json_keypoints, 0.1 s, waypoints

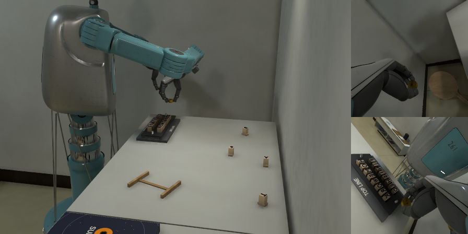R 384 -113 102, 0 0 -100, -97 22 0, 19, tips 15 28 124, 23 63 125, 6 62 125. L 383 112 102, 0 0 -100, -97 -26 0, 19, tips 15 -29 124, 23 -64 125, 6 -63 125. Base. Camera 36 -1676 564, 22 92 -32, 97 -23 0
{"right": {"points": [384.5, -113.4, 222.4, 403.5, -117.4, 102.3, 365.3, -108.6, 102.4], "thumb": [14.9, 28.0, 124.0], "index": [23.5, 62.8, 125.1], "middle": [5.6, 61.6, 124.7]}, "left": {"points": [383.6, 111.9, 221.8, 364.3, 106.9, 101.8, 402.4, 117.0, 101.7], "thumb": [15.5, -29.3, 124.3], "index": [23.5, -64.1, 125.4], "middle": [5.7, -63.3, 124.9]}, "base": [0.0, 0.0, 0.000]}

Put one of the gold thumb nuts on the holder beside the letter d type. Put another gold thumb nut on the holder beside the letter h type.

{"right": {"points": [385.1, -114.3, 222.8, 397.2, -116.8, 102.8, 372.7, -110.9, 102.9], "thumb": [17.0, 43.1, 119.3], "index": [22.1, 54.2, 122.3], "middle": [5.5, 54.8, 122.0]}, "left": {"points": [384.1, 111.8, 221.5, 371.3, 108.6, 101.5, 396.3, 115.2, 101.5], "thumb": [17.0, -44.3, 119.9], "index": [22.6, -55.8, 123.1], "middle": [6.5, -57.0, 123.0]}, "base": [-2.3, -6.2, -0.046]}
